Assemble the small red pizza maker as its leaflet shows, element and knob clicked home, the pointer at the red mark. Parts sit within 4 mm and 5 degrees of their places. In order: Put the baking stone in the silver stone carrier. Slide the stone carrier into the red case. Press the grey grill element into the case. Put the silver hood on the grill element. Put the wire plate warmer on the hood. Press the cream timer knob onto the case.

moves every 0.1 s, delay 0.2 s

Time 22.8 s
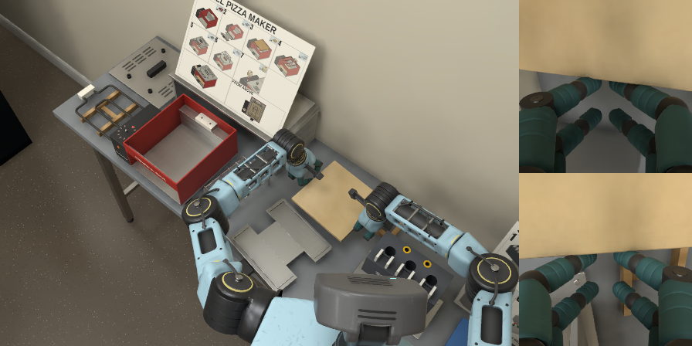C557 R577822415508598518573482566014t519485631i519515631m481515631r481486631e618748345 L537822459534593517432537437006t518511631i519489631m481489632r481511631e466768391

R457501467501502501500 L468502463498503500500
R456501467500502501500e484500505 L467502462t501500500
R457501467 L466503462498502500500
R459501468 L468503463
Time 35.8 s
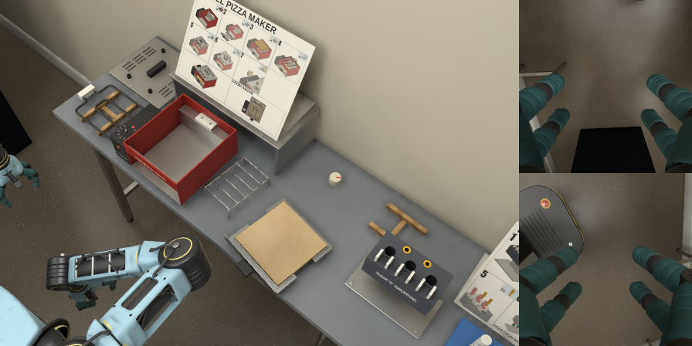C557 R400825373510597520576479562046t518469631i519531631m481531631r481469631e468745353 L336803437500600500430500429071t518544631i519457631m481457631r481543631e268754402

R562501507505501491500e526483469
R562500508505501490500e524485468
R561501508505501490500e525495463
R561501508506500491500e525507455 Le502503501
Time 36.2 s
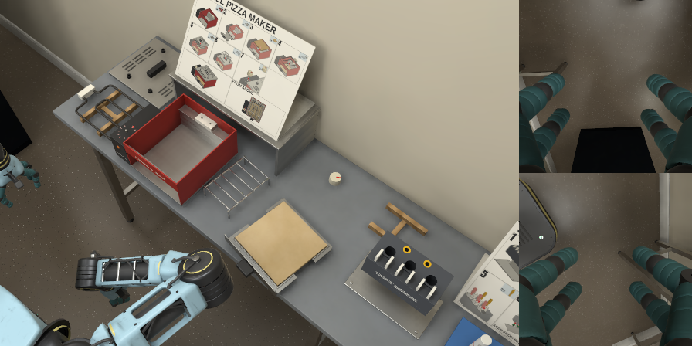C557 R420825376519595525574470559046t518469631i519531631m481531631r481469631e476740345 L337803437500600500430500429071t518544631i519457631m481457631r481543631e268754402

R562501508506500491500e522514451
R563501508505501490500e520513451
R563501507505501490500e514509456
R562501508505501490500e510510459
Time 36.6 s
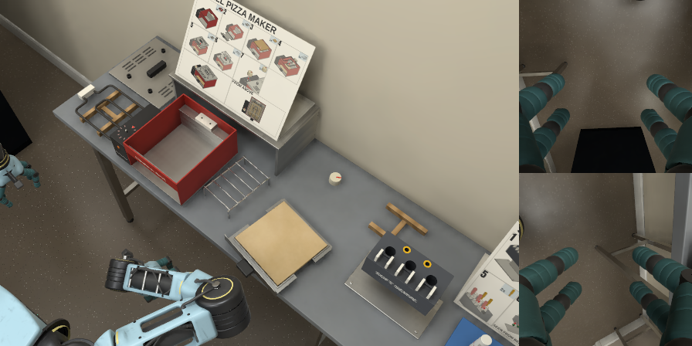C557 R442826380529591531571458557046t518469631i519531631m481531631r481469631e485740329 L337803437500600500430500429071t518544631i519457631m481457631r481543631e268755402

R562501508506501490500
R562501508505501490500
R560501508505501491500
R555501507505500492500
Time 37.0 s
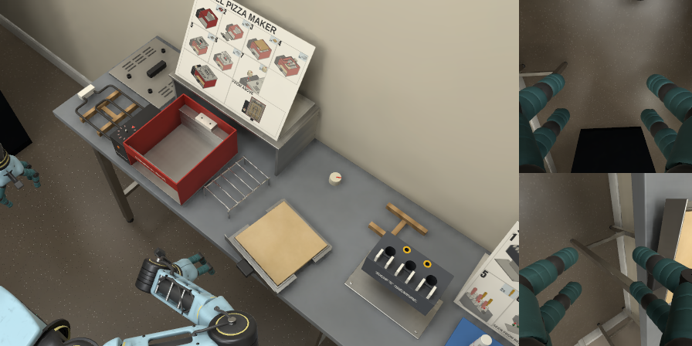C557 R464826383539585536566447553046t518469631i519531631m481531631r481469631e489744314 L337803437500600500430500429071t518544631i519457631m481457631r481543631e269754402

R543501505504500493500
R530500503503500495500
R516499502
hold
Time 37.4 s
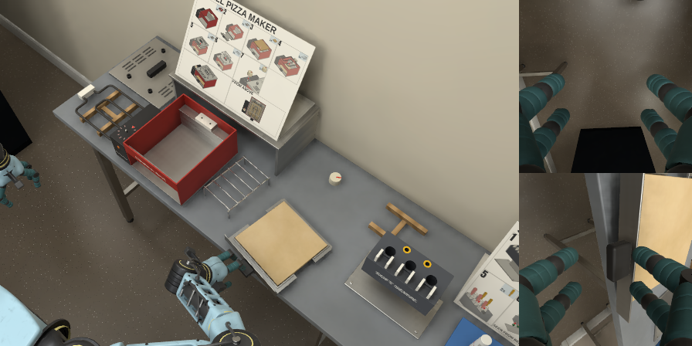C557 R484826386547579540561438550046t518469631i519531631m481531631r481469631e490744306 L337803437500600500430500429071t518544631i519457631m481457631r481543631e269754402

hold
hold
hold
hold
R499500499
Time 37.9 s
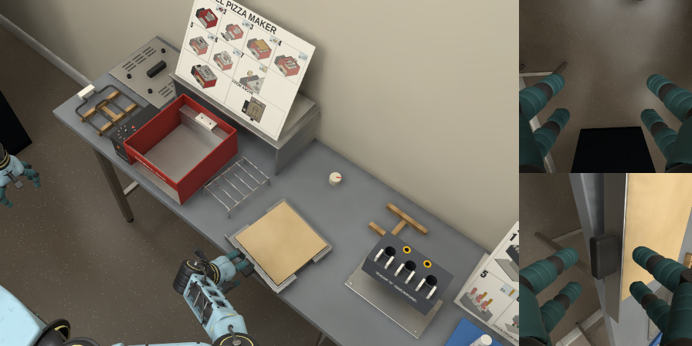C557 R489826386549577541559436549046t518469631i519531631m481531631r481469631e490744305 L337803437500600500430500429071t518544631i519457631m481457631r481543631e269754402

R498500500
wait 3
R504504504
R508509509501501499500
R513513513
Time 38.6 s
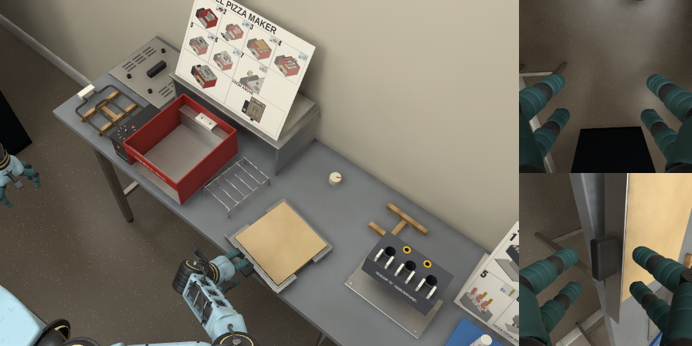C557 R488827387549577541559436549046t518469631i519531631m481531631r481469631e490744306 L337803437500600500430500429071t518544631i519457631m481457631r481543631e269754402

R515514514
R515512512
R513510509
R508506505
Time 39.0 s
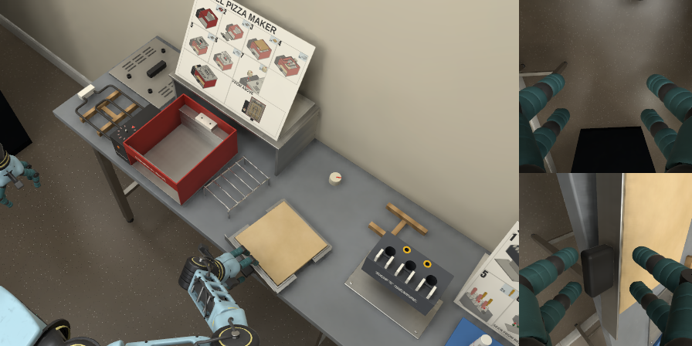C557 R493831392550576541559435548047t518468631i519531631m481531631r481468631e489746311 L337803437500600500430500429071t518544631i519457631m481457631r481543631e269754402

hold
hold
Rt500506500i500494500m500494500r500506500
Rt500512500i500488500m500488500r500512500
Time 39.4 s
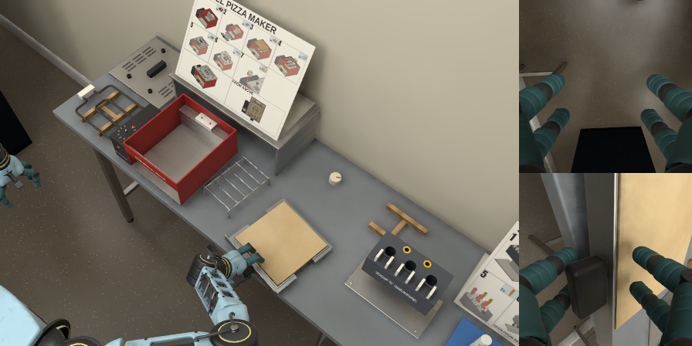C557 R496834394550576541559435548047t518468631i519531631m481531631r481468631e489747313 L337803437500600500430500429071t518544631i519457631m481457631r481543631e268754402

Rt500503500i500488500m500488500r500512500
Rt500497500i500487500m500488500r500498500
Rt500507498i500491497m500491497r500510497
Rt500524491i500473486m500473486r500531486
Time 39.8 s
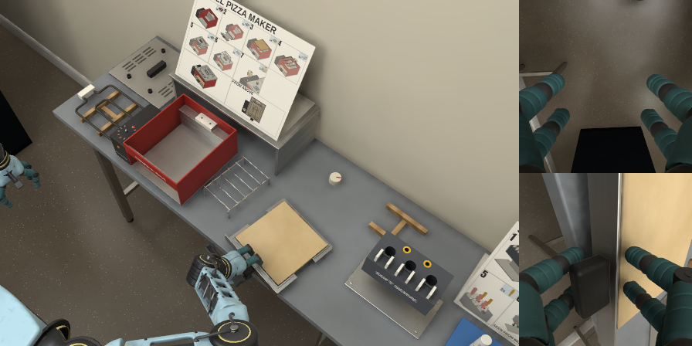C557 R496834394550576541559435548032t518474631i519523631m481523631r481475632e489747313 L337803437500600500430500429071t518544631i519457631m481457631r481543631e269754402

Rt500536483i500460470m500460470r500549469
Rt500533482i500461468m500461468r500547466
Rt500522488i500467473m500467473r500536473
R498496499501500498500t500519491r500534477
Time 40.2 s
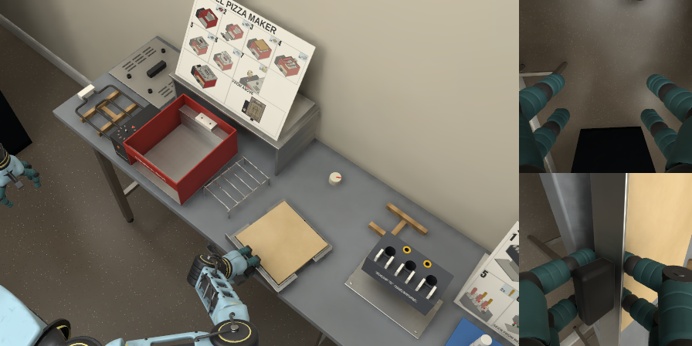C557 R496834394550576541559435548004t518487626i519507626m481508626r481488627e489747313 L337803437500600500430500429071t518544631i519457631m481457631r481543631e269754402

R498494499503500496500
R498494499504500495500
R498494499505500494500
R498492499506500493500
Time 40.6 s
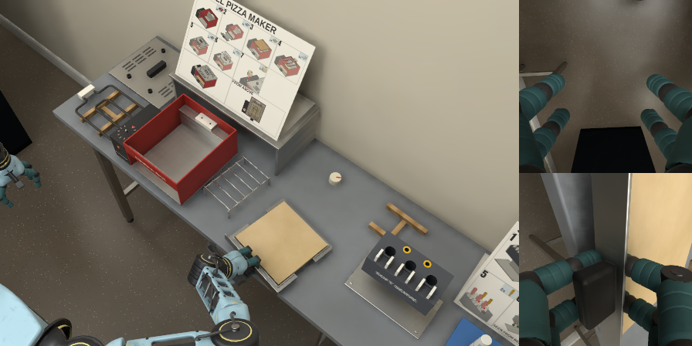C557 R496834394551576541559435548001t518489625i519506626m481507626r481490625e489747313 L337803437500600500430500429071t518544631i519457631m481457631r481543631e268754402

R498489499507500492500
R498481499506500492500i500468472m500467472r500533478
R498474498506500492500
R498468498506500492500e501493495
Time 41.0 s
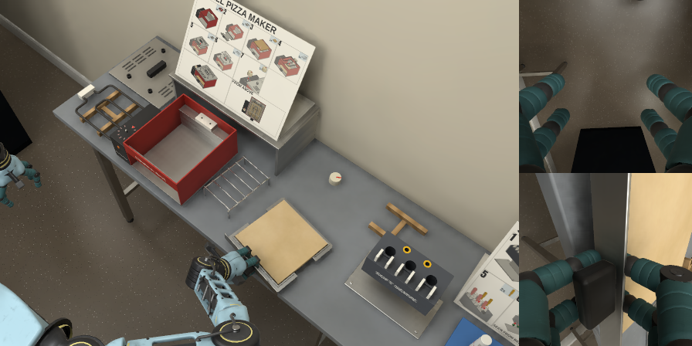C557 R496833394554572544556431545001t518489625i519506626m481507626r481490625e489748312 L337803437500600500430500429071t518544631i519457631m481457631r481543631e268754402

R498472498
R498481498i500467471m500467471
R498489499
hold
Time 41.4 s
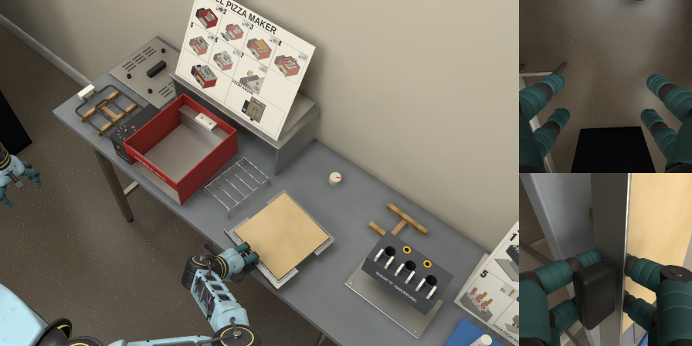C557 R496825394556569546554427543001t518489625i519506626m481507626r481489625e490745309 L337803437500600500430500429071t518544631i519457631m481457631r481543631e268754402

hold
hold
R489492497
R478487497502500497500t500518492i500467470m500467470r500532479
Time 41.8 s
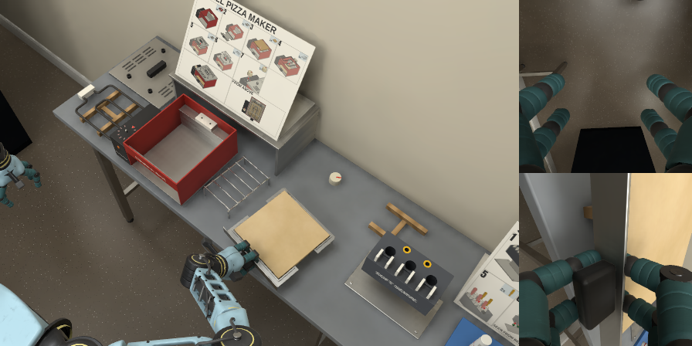C557 R496823394557569546553427543001t518489625i519506626m481507626r481489625e490744309 L337803437500600500430500429071t518544631i519457631m481457631r481543631e268754402

R465482496502500498500
R457480496502500498500
R453479495502499498500
R452479496502499498500e497498521
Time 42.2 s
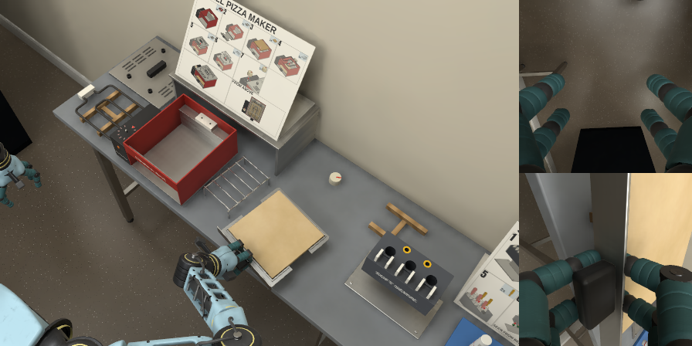C557 R488820393556570545555428544001t518489625i519506626m481507626r481489625e490744310 L337803437500600500430500429071t518544631i519457631m481457631r481543631e268754402

R451479496
R451479496502499497500
R451480496i500467469m500466469r500532480
R451481495502498497500
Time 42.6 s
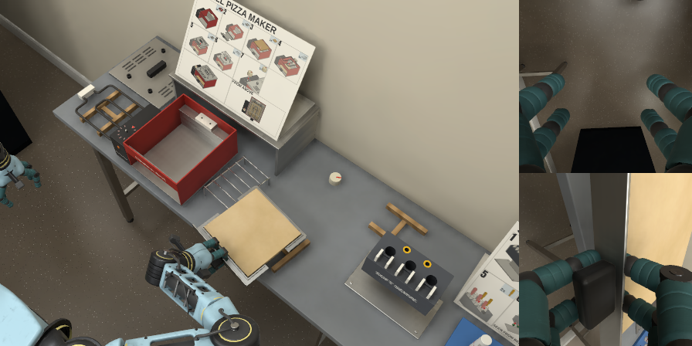C557 R471814392554571545556430545001t518489625i519506626m481507626r481489625e489743317 L337803437500600500430500429071t518544631i519457631m481457631r481543631e268755402

R450481495
R450481495502497497500e485503539
R450483496502497497500e481504542
R450484497502496497500e479505542
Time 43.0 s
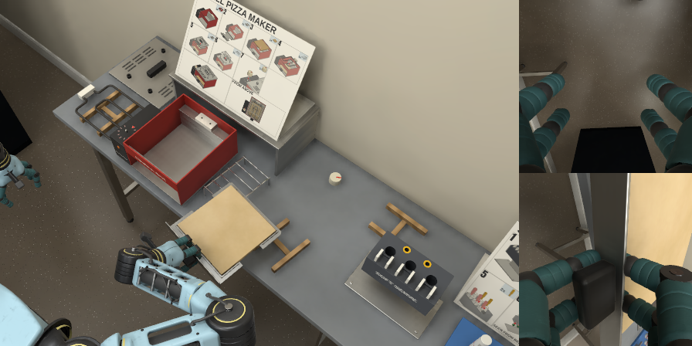C557 R456809391552572545555431546001t518489625i519506626m481507626r481489626e487744324 L337803437500600500430500429071t518544631i519457631m481457631r481543631e268755402

R450486497502496497500e476507542
R450487497502495498500t500517493i500467468r500532481e472507541
R449490497502495498500e468505542
R449493499502495498500e464496544
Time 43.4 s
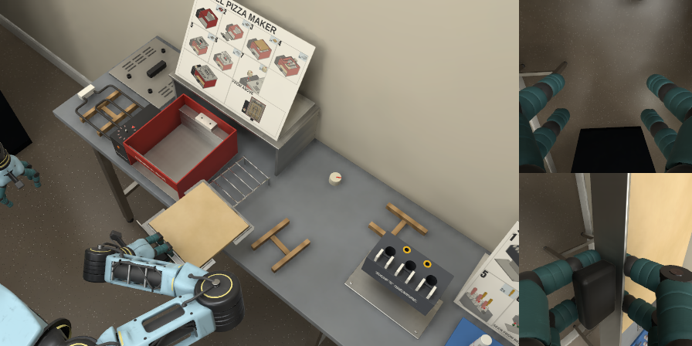C557 R437804390550573547554432550001t518489625i519506626m481507626r481489626e478747341 L337803437500600500430500429071t518544631i519457631m481457631r481543631e268754402

R450499502502496498500e457491545
R452506506503496497500e454488543
R457514511503497497500i500467467m500466468e451490538
R461520516e455501530
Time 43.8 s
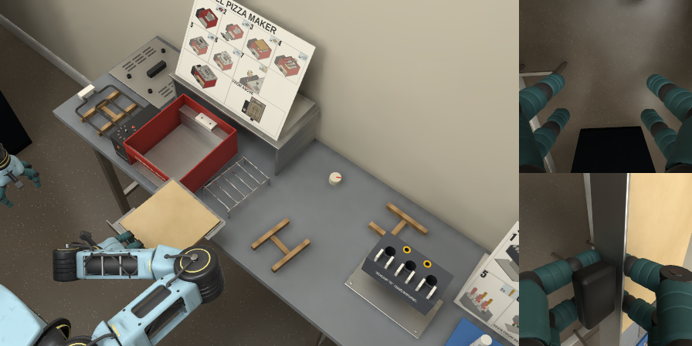C557 R419803391546575548552433554001t518489625i519506626m481507626r481489626e465745356 L337803437500600500430500429071t518544631i519457631m481457631r481543631e268754402

R465523519e458510523
R467524521503499498500t500521488i500469474m500469474r500535474e461517517
R468525522e462518514
R468526522e462519511
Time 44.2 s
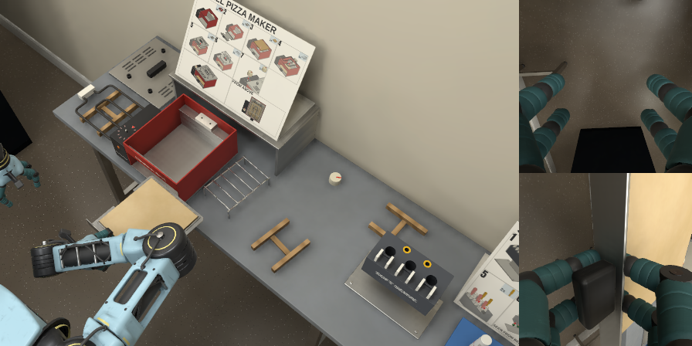C557 R406811397545575549550433555001t518489625i519506626m481507626r481489626e453746363 L337803437500600500430500429071t518544631i519457631m481457631r481543631e268755402

R468525523504498498500e461518509
R469525523e462522505
R470525523
R472524522
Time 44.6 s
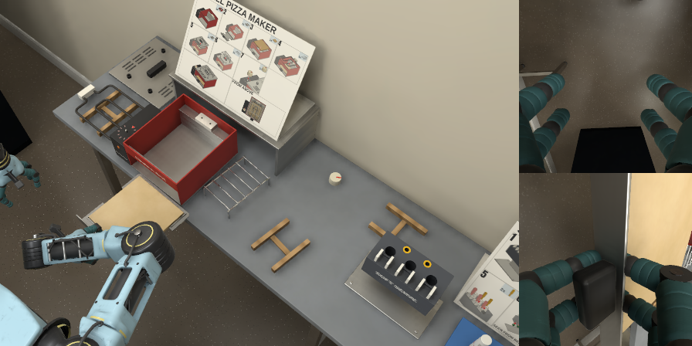C557 R393823407545575549550434556001t518489625i519506626m481507626r481490625e437755368 L337803437500600500430500429071t518544631i519457631m481457631r481543631e268755402

R477518518
R483512512
R491505505e486511497
Re493507498
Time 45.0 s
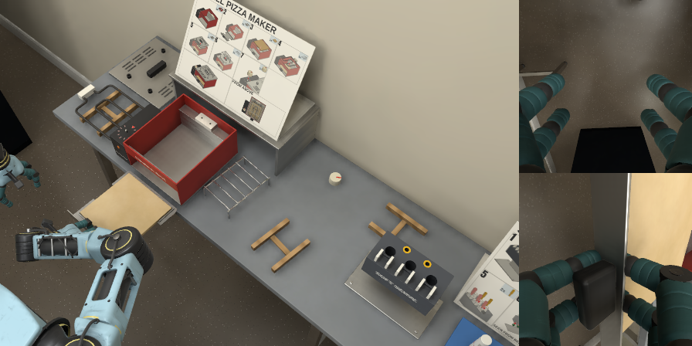C557 R384831415544575549550434556001t518489625i519506626m481507626r481490625e428760368 L337803437500600500430500429071t518544631i519457631m481457631r481543631e269755402

R500497498
hold
hold
R504495502504500496500
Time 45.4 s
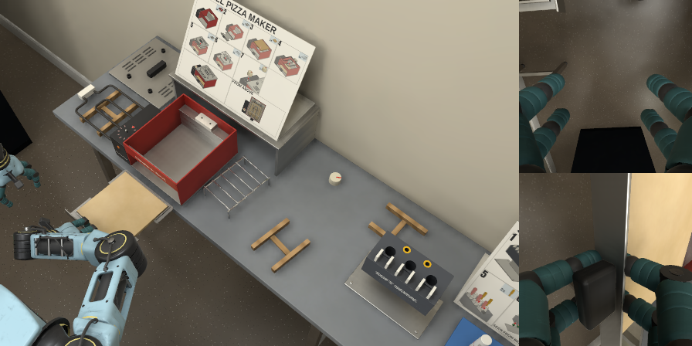C557 R382833417544575549550434556001t518489625i519506626m481507626r481490625e425763367 L337803437500600500430500429071t518544631i519457631m481457631r481543631e269755402

R509494506504500495500
R515495513
R519496518
R522497522503501497500
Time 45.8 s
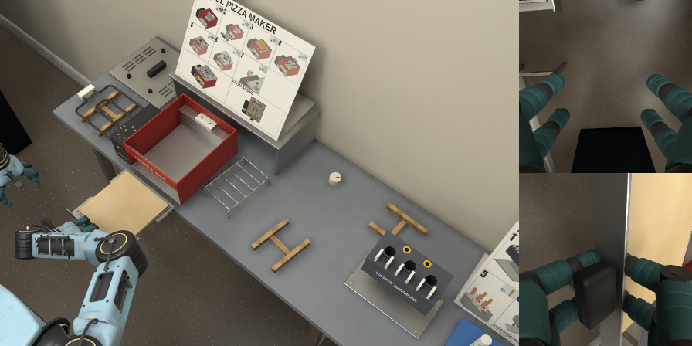C557 R383833418544575550550433556001t518489625i519506626m481507626r481490625e426763367 L337803437500600500430500429071t518544631i519457631m481457631r481543631e269755402

R522497523503501498500e504496501
R523497523503500498500e503495502
R523497524e503496501
R524497526e501498501
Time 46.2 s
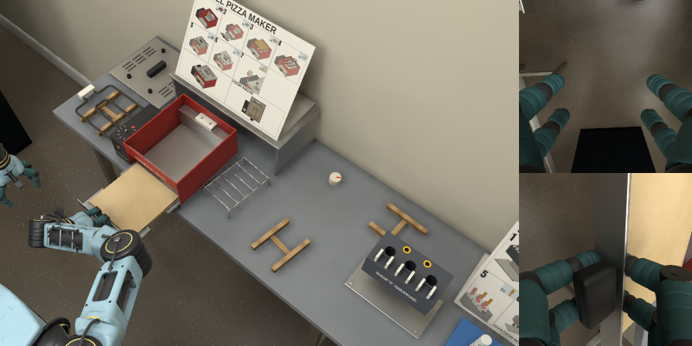C557 R392834428545575549550434556001t518489625i519506626m481507626r481490625e429761367 L337803437500600500430500429071t518544631i519457631m481457631r481543631e268754402

R525497527e499499501
R526497527e498499501
R526496527e497500501
R525496526e495501501
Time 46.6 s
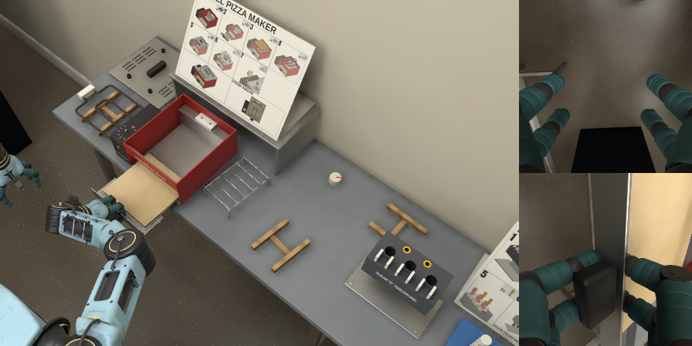C557 R399834436544575549550434556000t518490625i519506626m481507626r481490625e431761367 L337803437500600500430500429071t518544631i519457631m481457631r481543631e268754402

R524496525e493502501
R523496524e490503501
R522496523e488504501
R519497520503500498500e486504501
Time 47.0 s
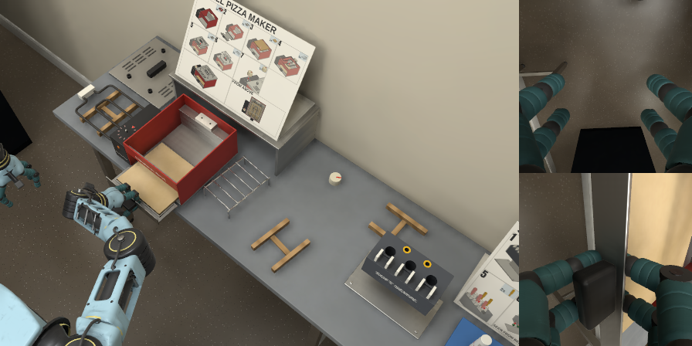C557 R409835448544575549550434556000t518490625i519506626m481507626r481490625e430761367 L337803437500600500430500429071t518544631i519457631m481457631r481543631e268754402

R515497515502500498500e486504501
R510498509501500499500e487504501
R506498505501500500500t500519490r500534475e489504500
R503499501e492503500
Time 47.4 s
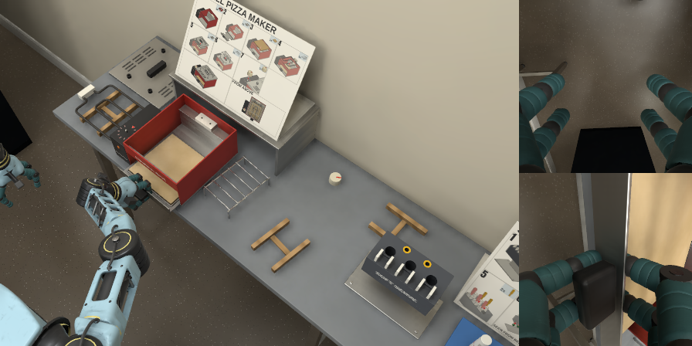C557 R416835455545575548550434556000t518490624i519506626m481507626r481490625e427762367 L337803437500600500430500429071t518544631i519457631m481457631r481543631e268754402

Re495502501
hold
hold
hold
